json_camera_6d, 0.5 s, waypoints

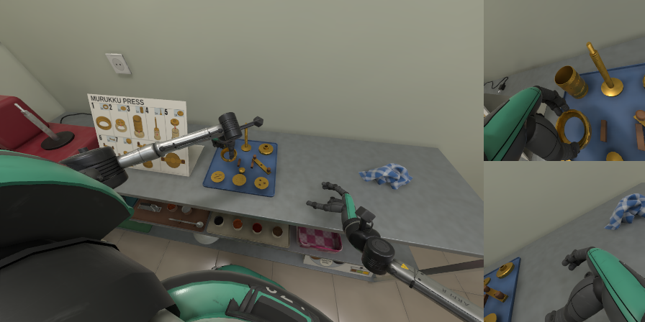R 266 117 560, -57 -16 80, 74 -53 42, 83, tips 15 -2 125, 24 96 125, 6 96 125, -10 40 66, -21 39 60. L -57 -42 663, 3 66 75, 43 67 -60, 52, tips 15 -12 124, 24 -79 125, 6 -80 125, -10 -40 59, -21 -40 53. Base. Head 23 46. Camera 560, -2 -65 -76
{"right": {"position": [0.266, 0.117, 0.560], "rotation": [-0.357, -0.836, -0.418, 0.737, -0.527, 0.423], "gripper": 0.083, "thumb": [0.015, -0.002, 0.125], "index": [0.024, 0.096, 0.125], "middle": [0.006, 0.096, 0.125], "ring": [-0.010, 0.040, 0.066], "little": [-0.021, 0.039, 0.060]}, "left": {"position": [-0.057, -0.042, 0.663], "rotation": [0.904, -0.337, 0.262, 0.426, 0.673, -0.605], "gripper": 0.052, "thumb": [0.015, -0.012, 0.124], "index": [0.024, -0.079, 0.125], "middle": [0.006, -0.080, 0.125], "ring": [-0.010, -0.040, 0.059], "little": [-0.021, -0.040, 0.053]}, "base": [0.000, 0.000, 0.000], "head": [0.401, 0.800]}

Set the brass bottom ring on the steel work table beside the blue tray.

{"right": {"position": [0.266, 0.117, 0.560], "rotation": [-0.357, -0.836, -0.418, 0.737, -0.526, 0.424], "gripper": 0.083, "thumb": [0.015, -0.002, 0.125], "index": [0.023, 0.096, 0.125], "middle": [0.006, 0.097, 0.125], "ring": [-0.010, 0.040, 0.065], "little": [-0.021, 0.039, 0.060]}, "left": {"position": [0.059, 0.001, 0.633], "rotation": [0.957, 0.204, -0.207, -0.290, 0.725, -0.625], "gripper": 0.037, "thumb": [0.016, -0.030, 0.122], "index": [0.023, -0.070, 0.124], "middle": [0.006, -0.072, 0.124], "ring": [-0.010, -0.042, 0.056], "little": [-0.021, -0.040, 0.052]}, "base": [0.000, 0.000, 0.000], "head": [0.401, 0.800]}
